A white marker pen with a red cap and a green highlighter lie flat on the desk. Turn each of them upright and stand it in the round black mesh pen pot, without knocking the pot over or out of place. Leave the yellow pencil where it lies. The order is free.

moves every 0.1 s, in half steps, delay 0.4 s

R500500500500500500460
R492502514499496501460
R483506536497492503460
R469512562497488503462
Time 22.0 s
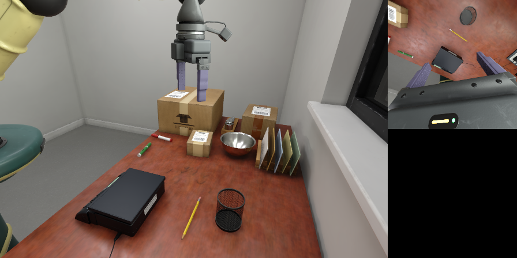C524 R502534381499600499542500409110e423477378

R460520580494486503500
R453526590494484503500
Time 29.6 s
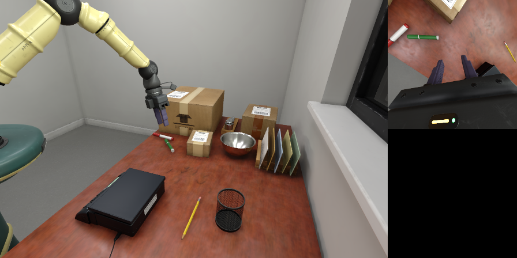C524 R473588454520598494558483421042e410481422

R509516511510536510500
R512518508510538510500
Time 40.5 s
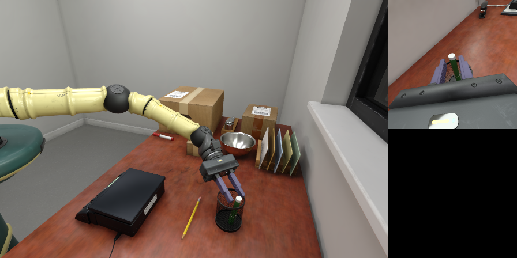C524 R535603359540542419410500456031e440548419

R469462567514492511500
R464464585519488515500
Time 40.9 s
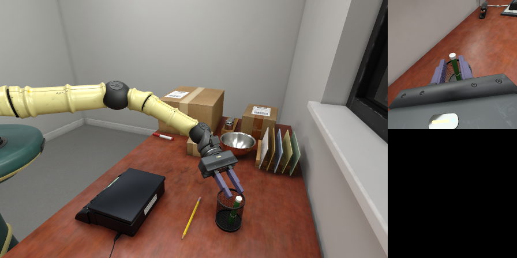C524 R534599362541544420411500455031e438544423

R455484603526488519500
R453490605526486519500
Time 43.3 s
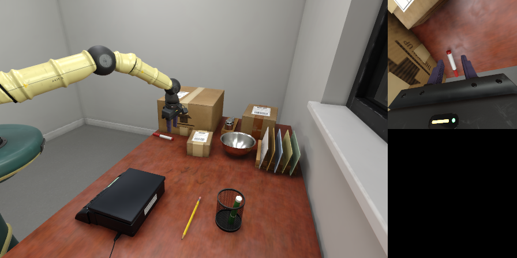C524 R477612492493598519451514414042e425521436

R500500500
hold
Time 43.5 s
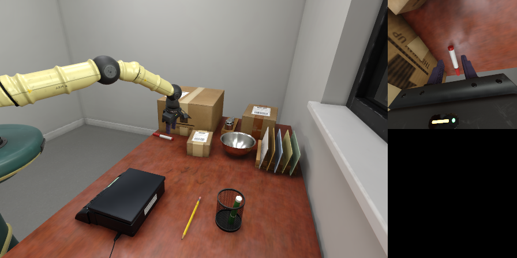C524 R475617496488596525453516413042e427528436

R500502500500500500491
R495520506
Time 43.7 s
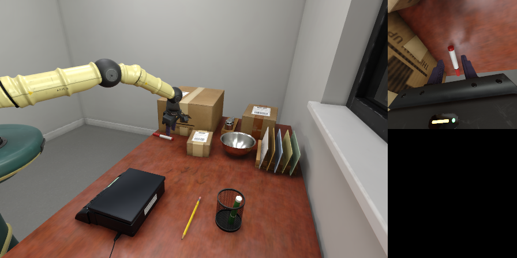C524 R475618497487596526454517413042e428529436

R490540513
R489546514
R492540512
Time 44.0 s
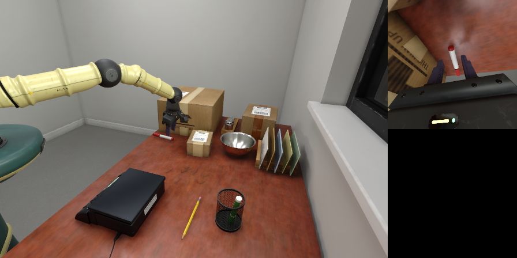C524 R475618497487596526453518413042e428529436

R496526507
R499514504
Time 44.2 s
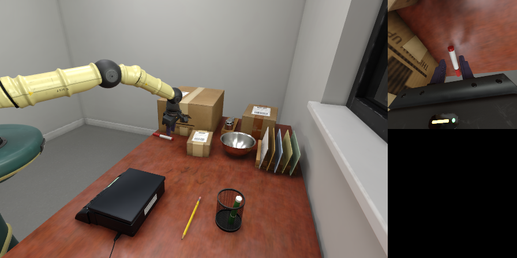C524 R475620497487596526454518413033e428531436

hold
R500500500
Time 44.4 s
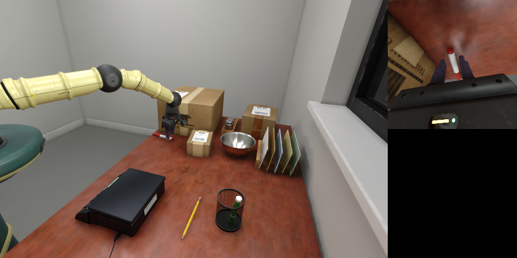C524 R474625499486596526454517413033e427535437

R501498499500498500468
hold
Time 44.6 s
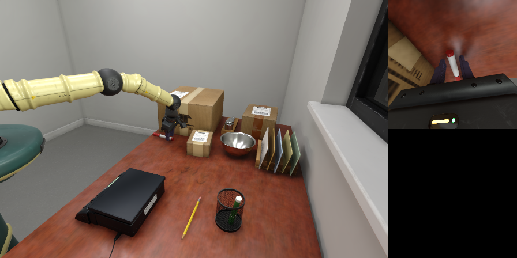C524 R473628500487596526454517413033e427538438

R500500500
hold
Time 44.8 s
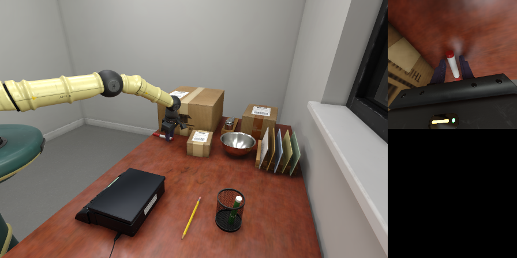C524 R473629500487596526453517413033e427539438

hold
hold
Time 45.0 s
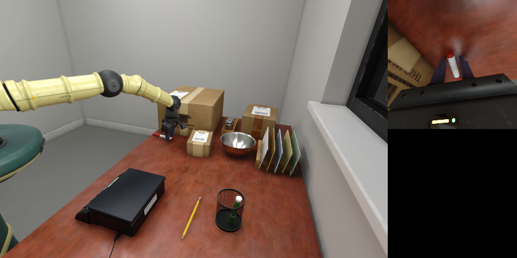C524 R473629500486596526454517413031e427539438

R500472497497502497500
R503442491494504495500
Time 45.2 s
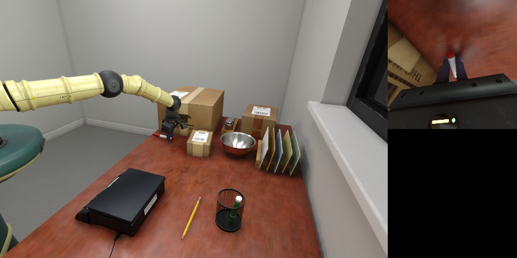C524 R473629500486596526454517413016e427539438

R508412483487508488500
R512402470478512482500
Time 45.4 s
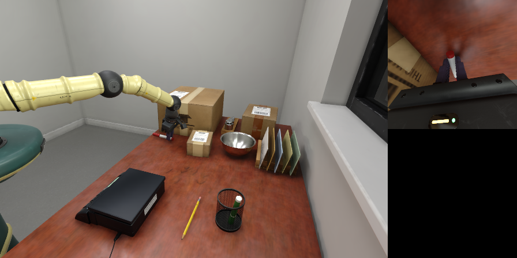C524 R473629500486595526454517413016e427539438

R520400456473514480500
R528408441471514478500
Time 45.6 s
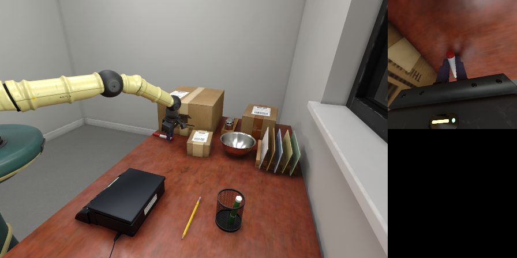C524 R473628500487596526454517413016e427537438

R535416428471514478500
R536424418471514478500
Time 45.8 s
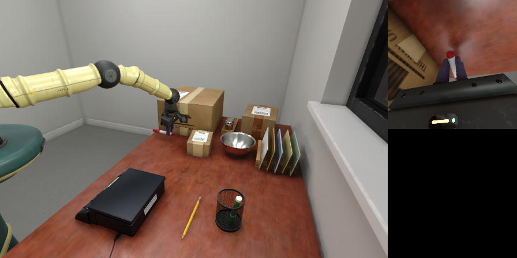C524 R474619498491597522452515413016e425528439

R537434411471514478500
R540440405470516477500
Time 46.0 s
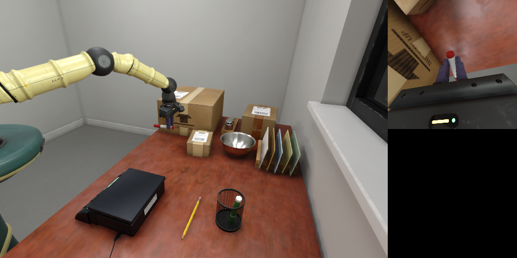C524 R476608494500599513449511415016e420518440

R542448403470516477500
R542456400471514478500
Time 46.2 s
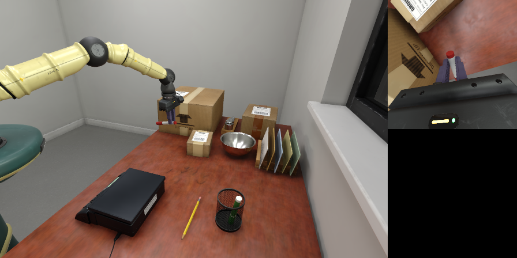C524 R480599487509600502445507416016e416511441

R545464397472514477500
R544468395471514475500
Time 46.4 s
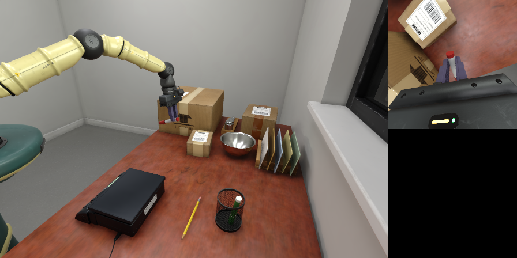C524 R484591477517598492442503419016e413505441

R544472395470514477500
R544476393470516477500
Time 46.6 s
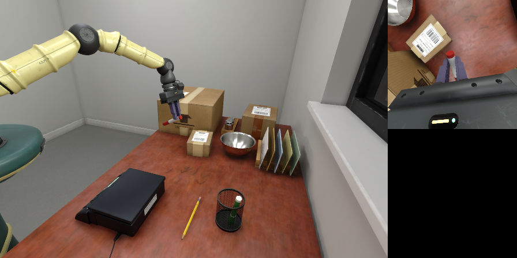C524 R488586467524595480437500422016e411502441

R545480391471516478500
R545482394472514477500
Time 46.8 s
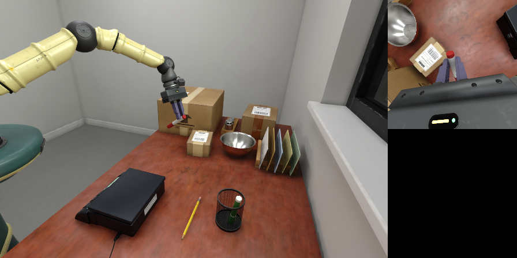C524 R493581456530590469433497426016e409500441

R544484393471514475500
R544486393470514477500
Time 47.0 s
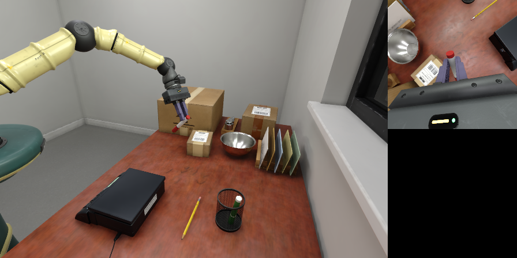C524 R498578444536583458429496430016e409500442

R544490393471514478500
R544492395472514477500
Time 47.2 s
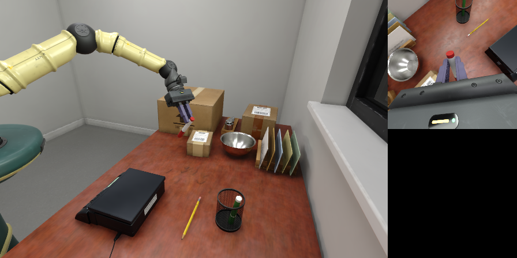C524 R503576433540575448424494435016e409503443

R541492396472514477500e535564495
R540494400472514477500e539568488
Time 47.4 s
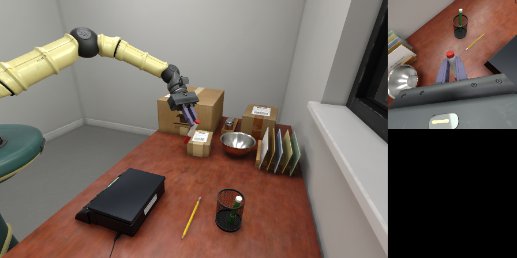C524 R508574421543566438421495439016e410506444

R532496417477512481500
R522496441481508485500
